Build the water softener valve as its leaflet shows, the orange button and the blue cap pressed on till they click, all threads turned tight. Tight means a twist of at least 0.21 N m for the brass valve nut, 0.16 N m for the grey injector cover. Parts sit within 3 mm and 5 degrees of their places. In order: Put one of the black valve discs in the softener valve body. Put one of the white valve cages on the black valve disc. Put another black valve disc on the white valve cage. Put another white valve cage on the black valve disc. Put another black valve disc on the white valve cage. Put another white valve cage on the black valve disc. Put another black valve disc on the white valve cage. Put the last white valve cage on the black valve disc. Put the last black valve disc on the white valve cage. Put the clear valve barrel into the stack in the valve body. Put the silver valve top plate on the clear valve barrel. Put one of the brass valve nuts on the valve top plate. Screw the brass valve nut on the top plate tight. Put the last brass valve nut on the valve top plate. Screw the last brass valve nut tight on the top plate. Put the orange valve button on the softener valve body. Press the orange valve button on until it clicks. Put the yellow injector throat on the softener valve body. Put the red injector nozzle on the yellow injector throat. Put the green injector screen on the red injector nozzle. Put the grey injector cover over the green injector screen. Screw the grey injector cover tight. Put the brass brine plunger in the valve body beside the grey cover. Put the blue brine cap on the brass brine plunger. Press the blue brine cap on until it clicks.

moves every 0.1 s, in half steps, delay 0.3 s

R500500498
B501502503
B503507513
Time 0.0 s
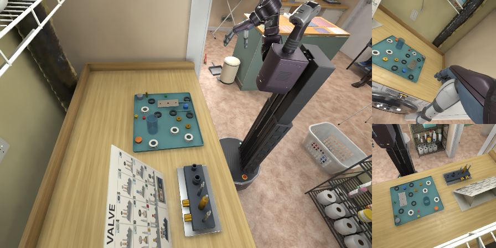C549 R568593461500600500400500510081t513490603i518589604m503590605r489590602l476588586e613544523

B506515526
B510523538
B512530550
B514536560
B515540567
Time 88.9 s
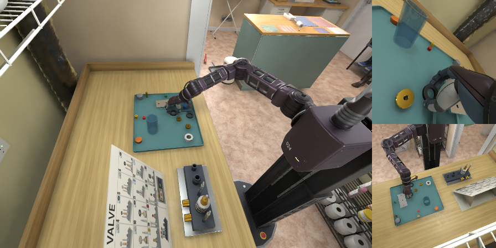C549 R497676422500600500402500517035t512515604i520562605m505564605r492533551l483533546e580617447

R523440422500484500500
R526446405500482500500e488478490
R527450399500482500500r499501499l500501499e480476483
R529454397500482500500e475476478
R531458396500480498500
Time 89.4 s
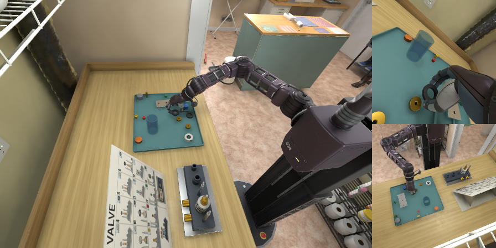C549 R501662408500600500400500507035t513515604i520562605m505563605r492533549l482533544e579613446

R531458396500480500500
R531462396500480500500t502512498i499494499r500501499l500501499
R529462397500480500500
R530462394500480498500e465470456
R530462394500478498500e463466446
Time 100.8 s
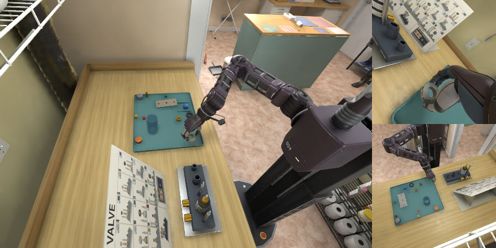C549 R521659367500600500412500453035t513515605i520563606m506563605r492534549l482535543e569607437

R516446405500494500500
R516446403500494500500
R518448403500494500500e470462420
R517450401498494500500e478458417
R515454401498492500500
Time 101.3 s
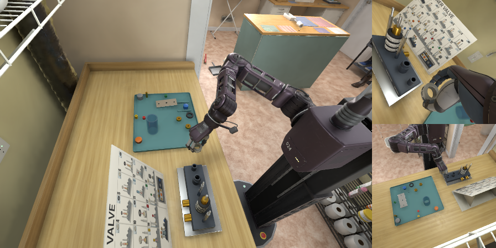C549 R524644343500600500414500449035t513515605i520563606m506563605r491535548l482535543e558598419

R513460398500492500500
R510470396500492502500
R507484393500494502500
R507494399498494500500
R507502419498494500500e498502425
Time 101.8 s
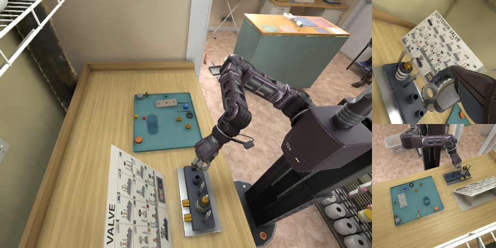C549 R528633317500600500418501443035t513515605i520563606m506563605r491535547l482535543e553589396

R505506444e502498449
R503506473e501500473
R502504491
hold
hold
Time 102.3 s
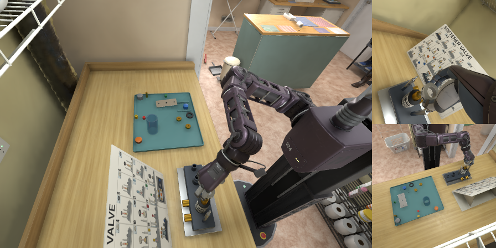C549 R528632297500600500420500440035t513515605i520563606m506563605r491535547l482535543e553589379

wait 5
R504500499
hold
hold
hold
R502524502
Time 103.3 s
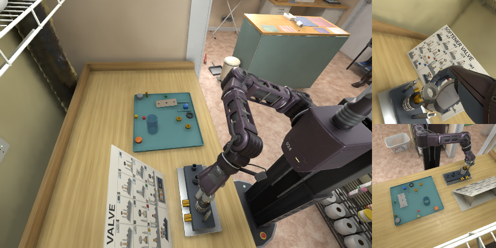C549 R528633296500600500420500440035t513515605i520563606m506563605r491535547l482535543e552590379

R500548502
R500556502
R502546500
R504538497
R504534497
R504520499
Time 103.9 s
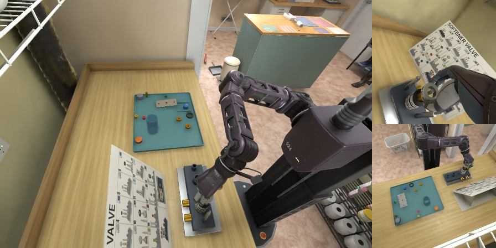C549 R528642297500600500420500440035t513515605i520563606m506563605r491535547l482535543e551595380

hold
hold
hold
Rt500506499i499496499m500497499
R502498498t500499500i500499500m500499500
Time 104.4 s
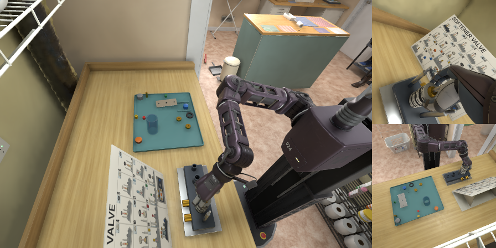C549 R528647297500600500420500440035t513515605i520563606m506563605r491535547l482535543e550598379

Rt500498500i500502500m500502500
Rt500496500i500505500m500505500
Rt500493500i500509500m500509500r500500501l500500501
Rt500494500m500506500l500499503
Rt500497500i500504500r500499505
Rr500499504l500498504
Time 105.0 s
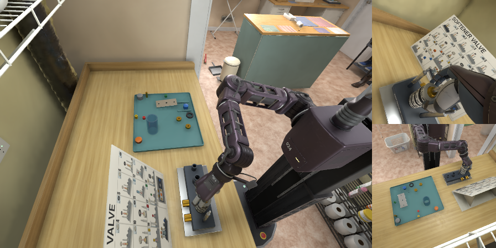C549 R528647297500600500420500440042t513512605i520566606m506566605r491535547l482535543e550598379

Rl500500503
R502496500r500500502
R502480500r500500502l501500501
R504452499l500500501e508468500
R502430502500498500500r500500502
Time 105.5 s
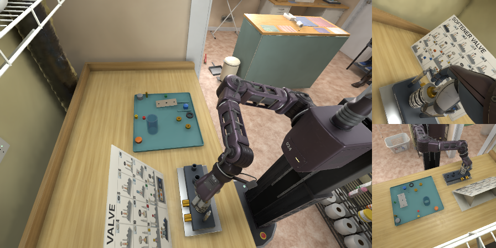C549 R528647297500600500420500440051t513507605i520572606m506571605r491534552l481534548e550598379

R501422506500496500500t499500500l500500501
R496432523502494500500t499499500m500501500
R490452551502490500500r500500501
R483472579500486500500
R482488597500484500500
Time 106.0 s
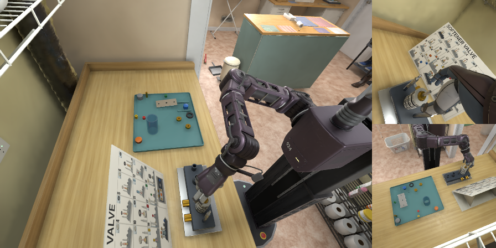C549 R528633298500600500421500438051t513507605i520572606m506571605r491534555l481534549e552590382

R480502608500484500500e511518606
R482512607500484500500l501499500e516524603
R484520605500484500500e522532600
R486524605502484500500e527534595
R488528604502486500500l500500501e534532591
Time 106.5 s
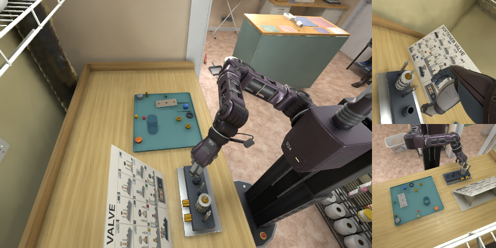C549 R523629321500600500430500429053t512507605i520572606m506572605r491534555l482534549e554593406

R490530604500488500500
R492534604500490500500
R493536601502490500500
R495538601502492500500
R495542601502494500500
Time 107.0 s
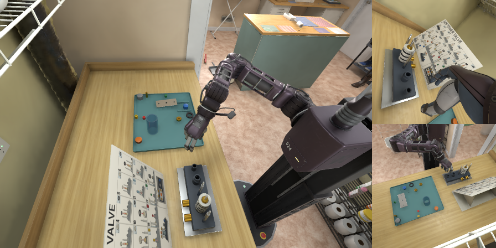C549 R520636349500600499439499420053t512506605i520572606m506572605r491534556l482533550e564602429

R497542600500494500500
R501544600
R503544599502496500500
R505546599
R507548598
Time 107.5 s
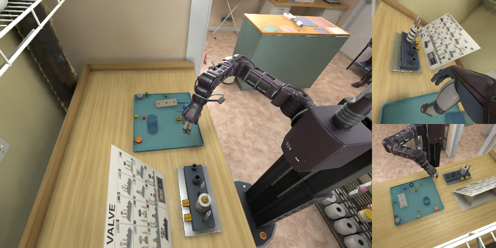C549 R518646376500600499445499417053t512506605i520572606m506572605r491534556l482533550e577611445

R507548598
R507544597500500500500
R507542598
R507536586
R504524564
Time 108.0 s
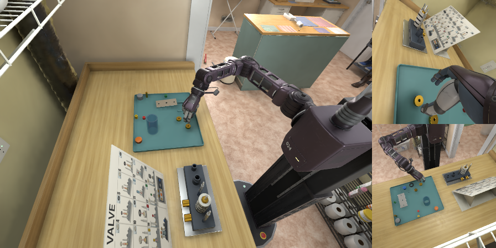C549 R520659402500600500446500416053t512506605i520572606m506572605r491534556l482533550e590616453

R501512538502502500500
R501504514
hold
hold
hold
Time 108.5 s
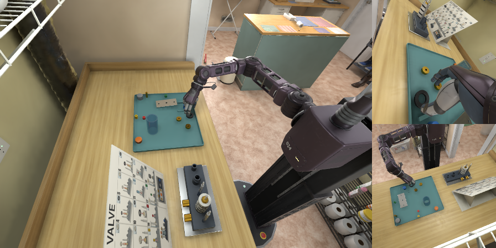C549 R521666420500600500445500416053t512506605i520572606m506572605r491534556l482533550e595617456

hold
hold
R499498496
hold
R499498496
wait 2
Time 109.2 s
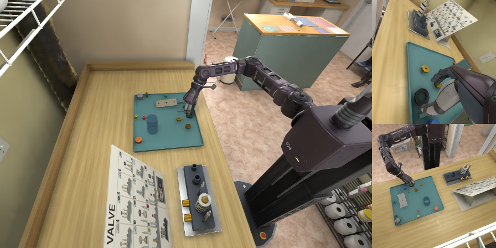C549 R520666420500600500445500416053t512506605i520572606m506572605r491534556l482533550e595617456

R502524498
R502546498i499501500
R502550498t500505500i499498500m500497500r500500499l500500499
R502538498t500502500i500498500m500498500r501500500e494502499
R502520498t500504500i500498500m500498500r500500499e496498499
Rt500499500r500500501l501500500
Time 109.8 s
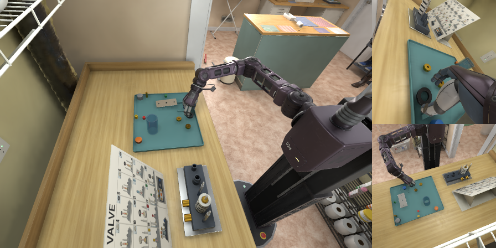C549 R520672419500600500445500416053t512507605i520572606m506572605r491534556l482533550e594619455

R502500498
Rt500504500i500495500m500495500
Rt500504500i500490500
Ri500496500m500495500
Rt500504500i500495500m500495500
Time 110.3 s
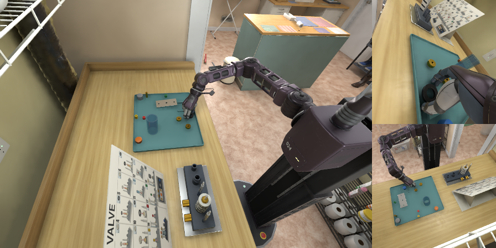C549 R520676419500600500445500417047t512509605i520570606m506569605r492534556l482533550e594618455

Rt500504500i500496500m500495500
Rt500504500m500499500
Ri500497499m500498499r500500499
Rt501508499i500496499m500496499r500500498l500500499
Rt501512497i499494498m499494498r500500497l500500498
Rt501512498i499495499
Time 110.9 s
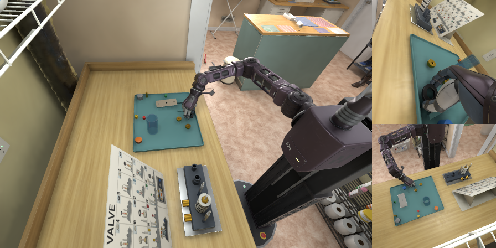C549 R520676419500600500445500417037t513513605i520563606m506564606r492534556l483533550e594618455

Rt501513497i499493499m500492498r500500497l501500498
Rt500509499i500495500m500494499l501500498
Rr500500498
R500494498m500495499r500500498l500500498
R498472490r500500498l500500498
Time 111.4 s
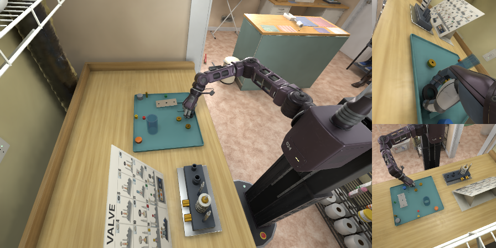C549 R520676419500600500445500417035t513515604i520562605m505563605r492534552l483533547e594618455

R492446481
R482428459500502500500i499496499r500501498
R473422434500504500500
R469426416500504500500
R472432410500504500500
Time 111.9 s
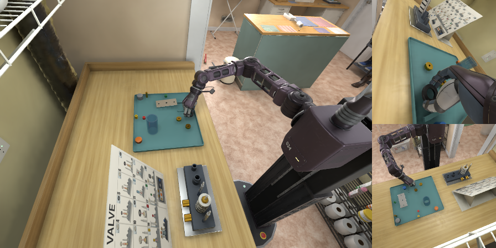C549 R519668417500600500445500417035t512514605i520561606m505562605r492533550l482533545e592617454

R476438407500506500500e451474467
R479444402500506500500
R484448397500508502500
R487454394498508502500
R493458393498508500500
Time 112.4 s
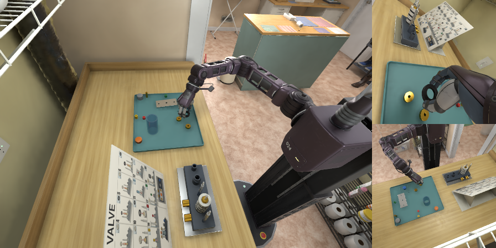C549 R511651395500600500441500419035t512514605i520561605m505562605r492534549l482533544e579611447

R498462394500510500500e455468450
R503464391500512500500
R509466388500512500500
R515472389500514500500
R519476388498514502500
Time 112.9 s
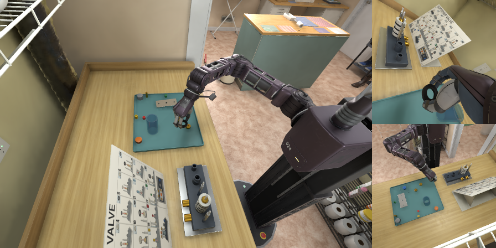C549 R508640368500600500435500424035t512514605i520561605m505562605r492534549l482533544e566604433

R523480389498516500500e467466425
R527482389500518500500r499501499l500501499e472462420
R531486390500518500500e475466413
R536490391498518502500
R540494392498520502500t501512498m500494499r500501499l500501499
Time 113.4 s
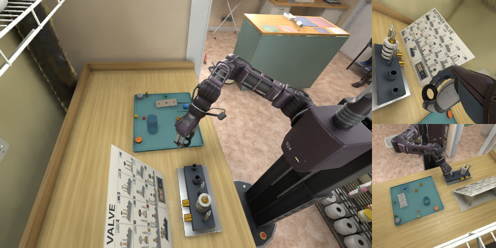C549 R512633340500600500426500433035t512514605i520561605m505562605r492534549l482533544e556596414

R544498393500520500500t501511499m500495499
R546502393500520500500t501512498e500468394
R545504399500520500500t501513498i499494499m500493498e513458398
R540504421498516500500t500512498i499495499m500494498e514470416
R528504446498512500500t500513498i499494499m500493498
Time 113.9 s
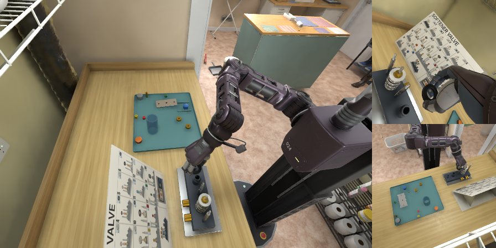C549 R521632312500600500415500447035t513514605i520561605m505563605r492536547l482535543e553589388

R515504473
Rt500509499i500496500m500495499
R502502500
hold
hold
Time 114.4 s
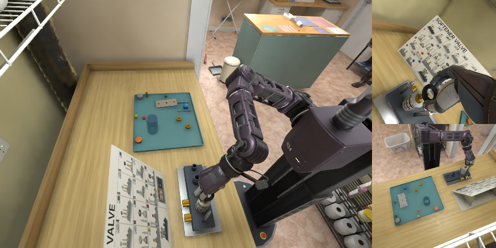C549 R528633296500600500410500456035t512514605i520561605m506562605r492536547l482535543e555585375

hold
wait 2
R504500501
hold
hold
R502498500
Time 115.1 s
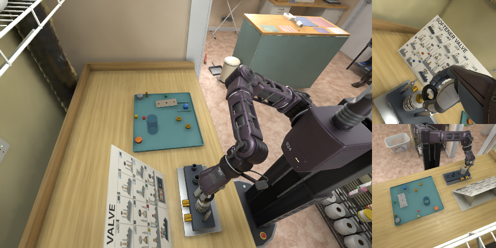C549 R528633296500600500410500456035t512514605i520561606m506563605r492536547l482535543e555585375

Rt501510499i499496499
R502502500
R502526498
R504550497
R504554497
R502542498
R502522498
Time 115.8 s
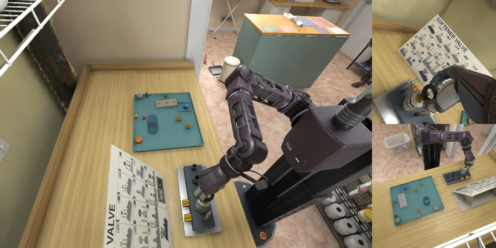C549 R528637297500600500410500456035t512514605i520561606m506563605r492536547l482535543e553588375

hold
R504500499
hold
Rt501507499i500497499m500496499
Rt500503500i500499500m500499500
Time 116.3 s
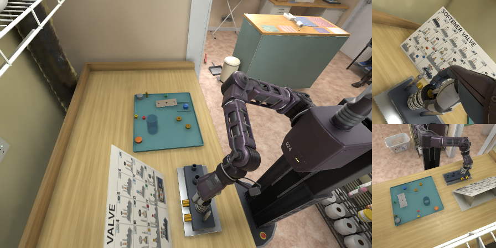C549 R528644296500600500410500456035t512514605i520561606m506563605r492536547l482535543e552591375

Rt500499500i500501500m500501500
Rt500497500i500503500m500503500
Rt500495500i500505500m500505500
Rt500492500i500510500m500508500r500500501l500500502
Rt500495500i500507500m500506500r500498505l500499503
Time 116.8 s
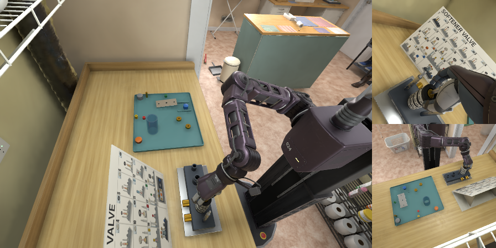C549 R528644296500600500410500456038t513513605i520563606m506564606r492536547l482535543e552591375

Rt500498500r500499504l501498505
R502498500l500499503
R502496500t500501500r500500502l500500503
R502490500l500500502
R504470497r500500502
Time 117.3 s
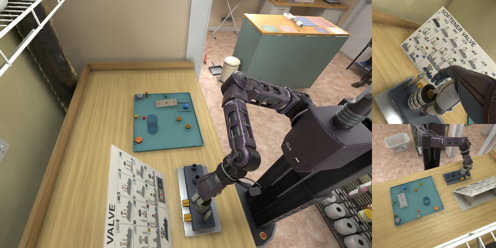C549 R528644296500600500410500456052t512506605i520571606m506571606r492534551l482533547e552591375

R502448500500502500500r500500502e512468500
R496450509502504500500l500500501
R484464523502508500500t500493500i500507500m500507500
R465478550500516500500t500492500i500508500m500508500r500500501e509472533
R447484574500524500500e508472549
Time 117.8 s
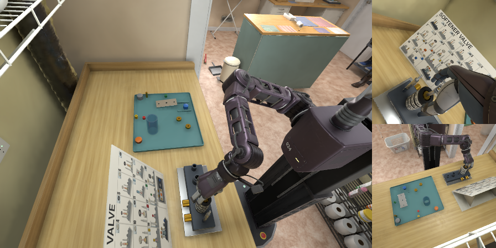C549 R528637297500600500410500457052t512507605i520571606m506571606r492534554l482533549e554586375

R442488589500526500500e503486556
R442492591500526502500e507488556
R443494593500526502500e510484553
R442494591500524500500e508490551
R445498592500522500500e504504552
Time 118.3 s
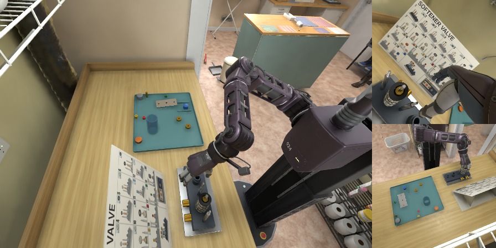C549 R516632313500600500404500473067t512499605i520579606m506579606r492534555l482533550e556581387

R445500594500520500500e504510552
R447502594502518502500
R447504594502514502500
R449508594502512500500
R449510594500510500500
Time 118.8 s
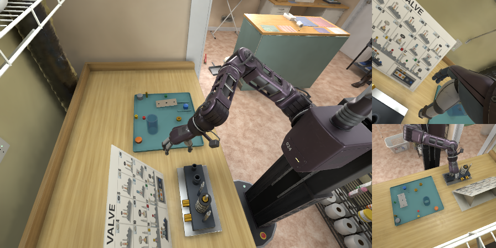C549 R501632338500600499400500493067t512499605i520579606m506579606r492534555l482533550e558582401

R451512595500508500500
R453516595
R453520595500502502500
R455524592500502502500
R454532588
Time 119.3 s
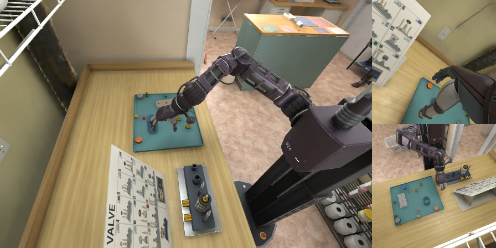C549 R488635363501600500400501502067t512499605i520579606m506579606r492534555l482533550e559589413

R457538580e497532515
R463538558e494526503
R474530532502498502500
R488518513
hold
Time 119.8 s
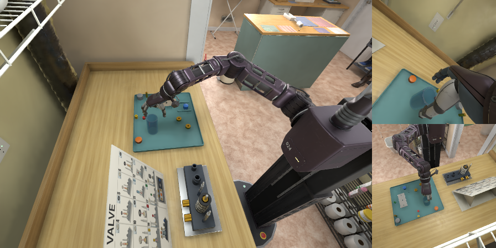C549 R475643387500600500400500503067t512499605i520579606m506579606r492534555l482533550e558597419

hold
hold
hold
hold
R501498496
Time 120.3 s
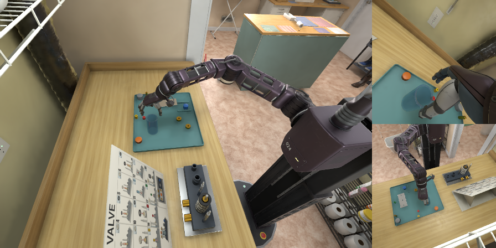C549 R473646390500600501400500502067t512499605i520579606m506579606r492534555l482533550e558599418

R503496493
hold
hold
hold
R502522500
R502544500t500503500i500497500m500497500
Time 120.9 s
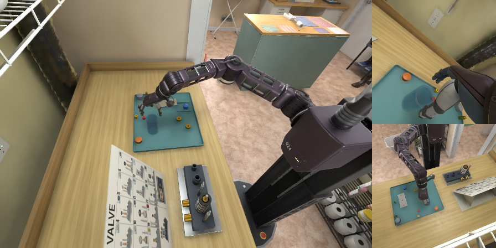C549 R473646389500600501400500502067t512499605i520579606m506579606r492534555l482533550e557599418

R502548500i500499500m499498500
R504540499i500498500
R504522497t500503500i500498500m500498500
Rt500498500i500501500m500500499
Rt500505500i500498500m500497499
